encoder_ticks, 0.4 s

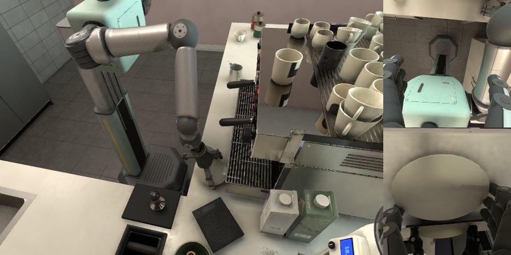R joints 102 -10 138 103 48 -20 86, 550 -356 19, 37 9 -92, -9 99 6, 123, tips 0 -76 143, 23 68 145, 0 64 146, -23 63 147. L joints 162 3 -125 77 73 107 36, 332 -47 635, 0 0 -100, 0 -100 0, 126, tips 0 76 145, 23 -74 147, 0 -74 147, -23 -74 147. Torso joints 872. Camera 614 -862 844, -19 65 -74, 97 23 -5
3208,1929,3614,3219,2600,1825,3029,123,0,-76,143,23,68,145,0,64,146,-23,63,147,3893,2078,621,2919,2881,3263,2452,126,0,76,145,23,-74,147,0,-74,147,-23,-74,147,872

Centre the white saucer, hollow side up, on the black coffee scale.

3205,1936,3615,3214,2606,1828,3026,105,0,-46,150,23,50,149,0,49,149,-23,49,149,3891,2077,623,2916,2877,3265,2449,126,0,76,145,23,-74,147,0,-74,147,-23,-74,147,871
